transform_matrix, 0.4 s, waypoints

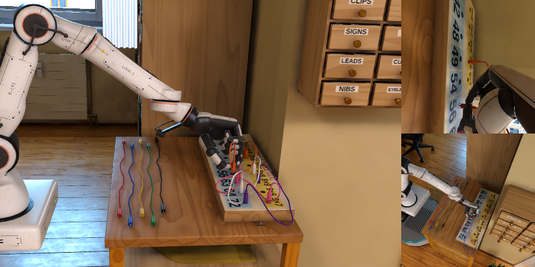R 729 55 836, 44 -57 -70, 79 61 0, 0, tips 24 53 154, 27 79 157, 9 64 89, -15 61 79, -31 60 72. Base. Camera 454 -1250 1438, 12 93 -35, 99 -11 5
matrix: -0.424 0.790 0.442 0.729 0.553 0.613 -0.565 0.055 -0.717 0.004 -0.697 0.836; gripper: 0.000; thumb: 0.024 0.053 0.154; index: 0.027 0.079 0.157; middle: 0.009 0.064 0.089; ring: -0.015 0.061 0.079; little: -0.031 0.060 0.072
base: 0.000 0.000 0.000

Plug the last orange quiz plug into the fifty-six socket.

matrix: -0.426 0.790 0.440 0.729 0.552 0.613 -0.565 0.055 -0.717 0.002 -0.697 0.833; thumb: 0.024 0.051 0.155; index: 0.026 0.082 0.157; ring: -0.014 0.061 0.079
